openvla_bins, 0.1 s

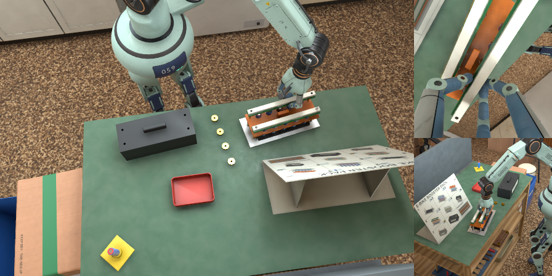R 283 -140 1122, -5 42 91, -30 -87 38, 11, tips 0 -29 145, 4 4 145, -5 4 145. Base. Camera 1097, -3 -39 -92

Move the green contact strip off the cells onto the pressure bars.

128 126 124 129 129 127 81 128 128 128 128 128 128 128 128 128 128 128 128
